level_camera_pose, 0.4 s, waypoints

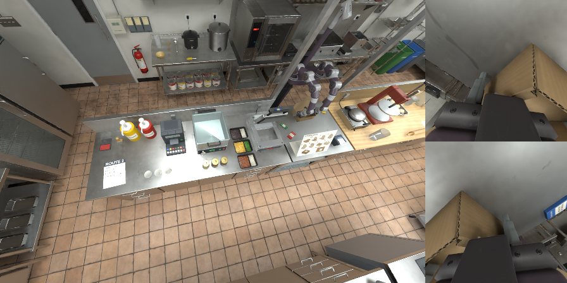R 1217 1514 1155, -18 91 37, -95 -26 16, 31. L 1452 1509 1223, 0 90 44, -79 27 -56, 44. Base. Camera 1540, 6 90 44, 100 -6 0
R804878539482591537405474516031 L863877556500590544421527444044 B500500500

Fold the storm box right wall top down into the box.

R804881540479589541406470515026 L863875555495591542412516455047
